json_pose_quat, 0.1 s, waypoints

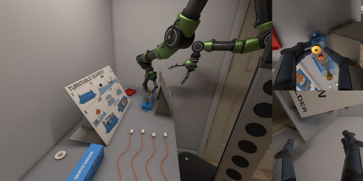R 356 -147 182, 68 19 -71, 68 18 71, 126, tips 0 -75 146, 12 74 147, -12 74 147. L 464 42 79, 0 0 -100, -100 -5 0, 31, tips 0 25 145, 12 -23 146, -12 -24 146. Base. Camera -22 749 443, 61 -69 -39, -75 -66 1
{"right": {"position": [0.356, -0.147, 0.182], "rotation": [0.231, 0.563, 0.733, 0.304], "gripper": 0.126, "thumb": [0.000, -0.075, 0.146], "index": [0.012, 0.074, 0.147], "middle": [-0.012, 0.074, 0.147]}, "left": {"position": [0.464, 0.042, 0.079], "rotation": [0.001, 0.725, -0.689, 0.002], "gripper": 0.031, "thumb": [0.000, 0.025, 0.145], "index": [0.012, -0.023, 0.146], "middle": [-0.012, -0.024, 0.146]}, "base": [0.000, 0.000, 0.000]}

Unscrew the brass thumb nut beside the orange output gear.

{"right": {"position": [0.357, -0.147, 0.182], "rotation": [0.233, 0.566, 0.730, 0.304]}, "left": {"position": [0.464, 0.041, 0.080], "rotation": [0.001, 0.725, -0.689, 0.003], "gripper": 0.025, "thumb": [0.000, 0.022, 0.145], "index": [0.012, -0.020, 0.146], "middle": [-0.012, -0.020, 0.146]}, "base": [0.000, 0.000, -0.001]}
